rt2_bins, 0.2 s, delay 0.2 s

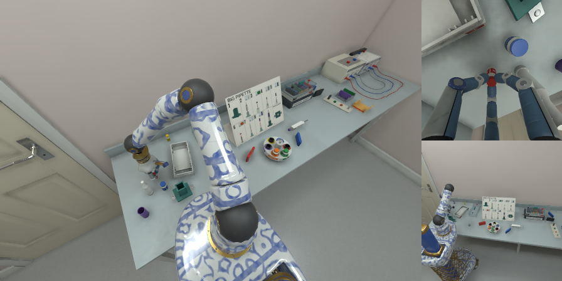R 470 165 863, 1 0 -100, -35 94 -1, 12, tips 0 -14 146, 12 7 146, -12 7 146. Base. Camera 5 112 1597, 53 -32 -78, -52 -86 0

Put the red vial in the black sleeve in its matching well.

0 125 120 163 128 127 124 255 128 128 128 128 128 128 128 128 128 128 128 128
